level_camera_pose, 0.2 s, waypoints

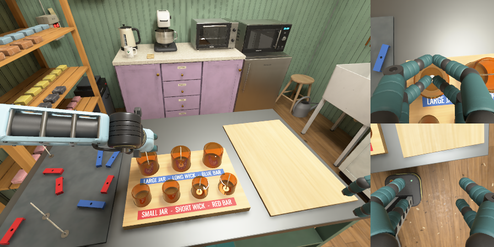R 370 315 160, 0 98 20, 100 0 0, 76, tips 19 -46 131, 19 46 131, -19 46 131, -19 -47 131. L -135 411 404, -3 80 60, 100 0 5, 0, tips 19 7 130, 19 -6 130, -19 -8 131, -19 8 131. Base. Camera 548, 0 62 78, 100 0 0
R593579290500598520600500500076t500500500i500500500m500500500r500500500 L466603351497580560600500505000t500500500i500500500m500500500r500500500 B500500500

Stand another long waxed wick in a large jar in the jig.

R593579290500598521600500500077i500501500m500501500 L466605351t500499499i500503499m500505498r500496498
